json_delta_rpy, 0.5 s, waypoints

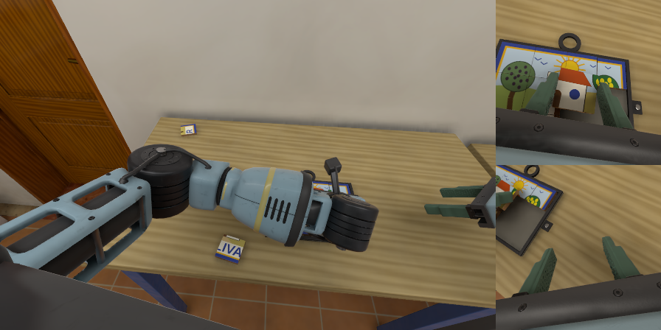R 540 -323 106, 41 51 -76, 77 -64 -1, 64. L 533 -83 57, 74 5 -67, 7 -100 0, 54. Base. Head 14 47. Camera 168 19 520, 66 16 -73, 24 -97 0

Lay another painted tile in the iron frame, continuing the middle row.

{"right": {"position": {"x": 1.0, "y": 0.1, "z": 1.0}}, "left": {"position": {"x": -7.3, "y": -12.1, "z": -8.0}, "rotation": {"roll": 0.0, "pitch": 0.0, "yaw": 4.9}, "grip": 0.41}, "base": {"forward": -0.4, "left": 0.0, "turn_left": 0.0}}
